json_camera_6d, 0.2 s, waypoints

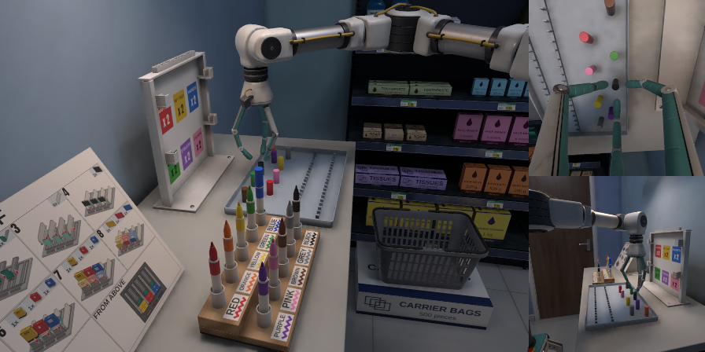R -13 -59 1024, 3 89 46, -67 -32 67, 38, tips 0 -26 199, 22 13 199, -22 13 199. Base. Camera 487, -3 -89 -46
{"arm": {"position": [-0.013, -0.059, 1.024], "rotation": [-0.746, 0.331, -0.578, -0.665, -0.324, 0.673], "gripper": 0.038, "thumb": [0.000, -0.026, 0.199], "index": [0.022, 0.013, 0.199], "middle": [-0.022, 0.013, 0.199]}, "base": [0.000, 0.000, 0.000]}

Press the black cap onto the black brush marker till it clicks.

{"arm": {"position": [-0.013, -0.056, 1.025], "rotation": [-0.747, 0.331, -0.577, -0.665, -0.328, 0.671], "gripper": 0.038, "thumb": [0.000, -0.025, 0.199], "index": [0.022, 0.013, 0.199], "middle": [-0.022, 0.013, 0.199]}, "base": [0.000, 0.000, 0.000]}
